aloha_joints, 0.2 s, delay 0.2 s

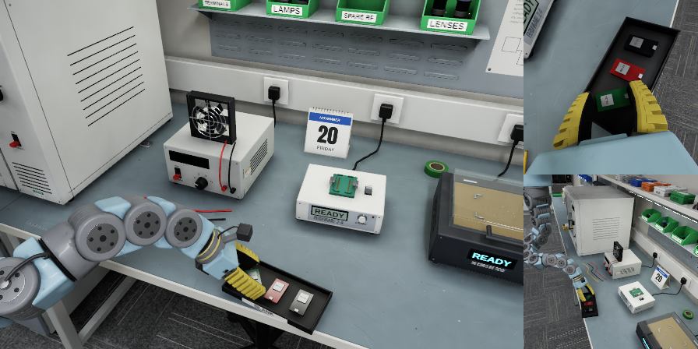R joints -29 -2 30 33 -140 24 35, 549 215 17, 54 33 -77, 53 -85 0, 58. Torso joints 276. Base. Camera 767 -290 672, -31 75 -58, 93 37 0
[-0.503, -0.043, 0.524, 0.579, -2.446, 0.413, 0.616, 0.63, 0.276, 0.000, 0.000, 0.000]

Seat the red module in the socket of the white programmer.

[-0.424, -0.024, 0.533, 0.593, -2.331, 0.425, 0.531, 0.63, 0.276, 0.000, 0.000, 0.000]
